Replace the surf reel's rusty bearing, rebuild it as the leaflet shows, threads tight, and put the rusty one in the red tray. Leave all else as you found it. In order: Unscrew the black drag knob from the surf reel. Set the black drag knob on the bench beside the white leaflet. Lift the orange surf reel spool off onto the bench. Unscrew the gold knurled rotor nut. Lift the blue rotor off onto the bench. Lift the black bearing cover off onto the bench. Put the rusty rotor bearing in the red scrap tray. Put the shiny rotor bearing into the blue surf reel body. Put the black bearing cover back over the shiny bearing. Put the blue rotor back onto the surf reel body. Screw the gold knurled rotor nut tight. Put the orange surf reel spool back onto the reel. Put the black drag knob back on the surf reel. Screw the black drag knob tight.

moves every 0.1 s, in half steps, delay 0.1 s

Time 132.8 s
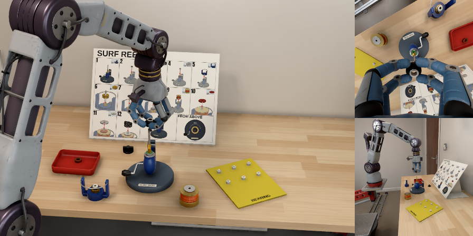C530 R484689573500600500410500544009t518486630i518512633m482512630r482488632e437586502

R497504497
R500500500
hold
hold
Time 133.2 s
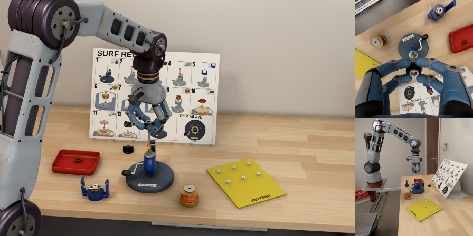C530 R484689572500600500410500544009t518486630i518512633m482512630r482488632e437586502

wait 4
R500520500
R500540500
R500554500
R500554500
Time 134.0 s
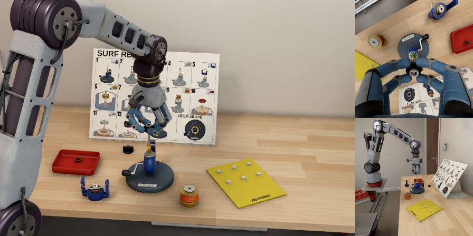C530 R484694572500600500410500544009t518486630i518512633m482512630r482488632e438587503

R500550500
R500540500
R500524500
hold
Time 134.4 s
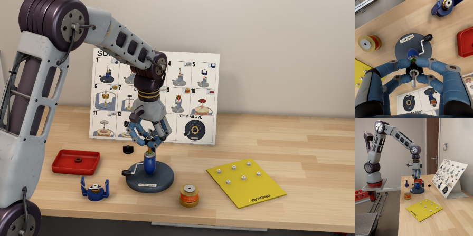C530 R484705572500600500410500544009t518486630i518512633m482512630r482488632e441590508

hold
hold
R501502499
R501506499
R500510500
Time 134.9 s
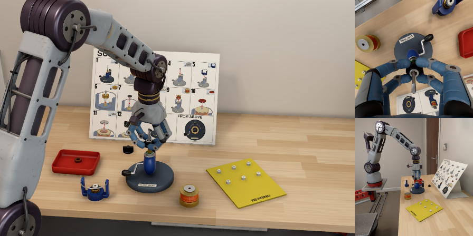C530 R484705572500600500410500544009t518486630i518512633m482512630r482488632e441590508

R500510500
R500510500
R500510500
R500512500
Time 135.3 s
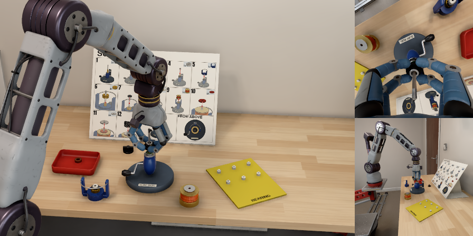C530 R484707572500600500410500544009t518487630i518512633m482512630r482488632e442590509

R500512500
R500510500
R500510500
R500510500
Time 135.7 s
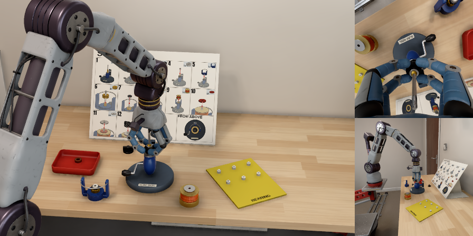C530 R484710572500600500410500544009t518487630i518512633m482512630r482488632e443591510

R500512500
R499510499
R499510499
R500510500
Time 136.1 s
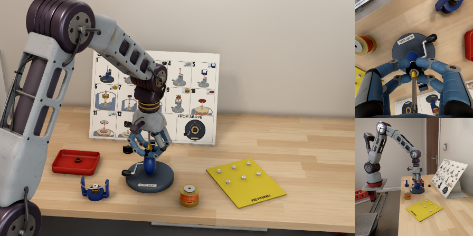C530 R484712572500600500410500544009t518487630i518512633m482512630r482488632e443592511

R500512500
R500500500
hold
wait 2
Rt500504497m500494497r500509496
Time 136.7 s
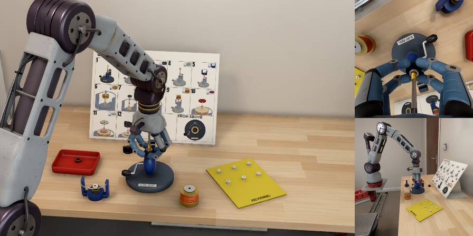C530 R484712572500600500410500544009t518487630i518512632m482512630r482488632e443592511

hold
Rt500503498i500494497m500496498r500506497
Rt500501500i500499500m500499500r500501500
Rt500499500i500501500m500501500r500499500
hold
Rt500498500i500501500m500502500r500499500
Rt500498500i500501500r500499500
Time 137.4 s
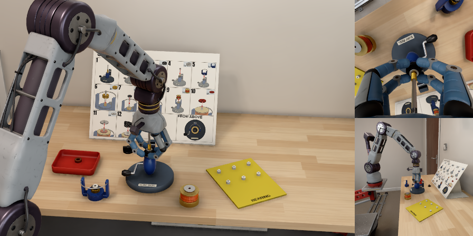C530 R484712572500600500410500544012t518485630i518513633m482513630r482487632e443592511

Rt500496500i500505500m500505500r500495500
Rt500493500i500511498m500508500r500489499
Rt500495500r500490498
Ri500505498m500504500r500496498
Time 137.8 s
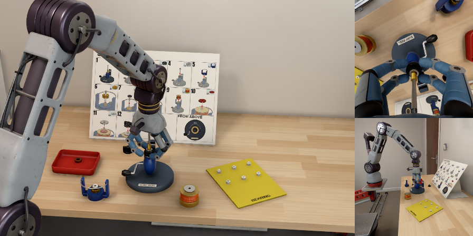C530 R484712572500600500410500544024t518480630i518520632m482519630r482480632e443592511

Ri500500499r500500499
Ri500498500
Rr500501500
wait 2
R500476500
R500450500
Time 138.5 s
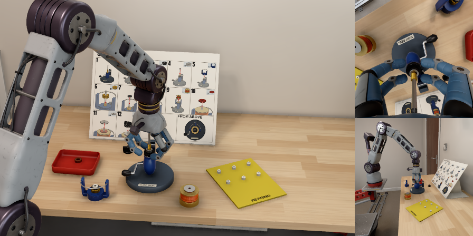C530 R484712572500600500410500544027t518479630i518521631m482521630r482479630e443591510

R500420500
R500404500
R500394500
R494402497500498500500t500498500i500502500m500502500r500498500
